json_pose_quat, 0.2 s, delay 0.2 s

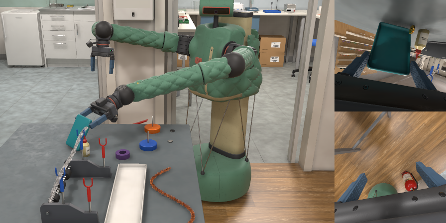R 838 -92 168, 15 6 -99, 31 -95 -2, 110. L 1182 320 98, 95 5 -32, -5 100 0, 89. Camera 1858 1544 654, -63 -69 -35, -74 67 1
{"right": {"position": [0.838, -0.092, 0.168], "rotation": [0.020, -0.984, -0.157, -0.079], "gripper": 0.110}, "left": {"position": [1.182, 0.320, 0.098], "rotation": [0.584, -0.023, 0.812, 0.014], "gripper": 0.089}}

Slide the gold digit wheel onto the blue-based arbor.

{"right": {"position": [0.838, -0.093, 0.168], "rotation": [0.020, -0.984, -0.156, -0.079]}, "left": {"position": [1.164, 0.327, 0.101], "rotation": [0.570, -0.015, 0.822, 0.009], "gripper": 0.079}}
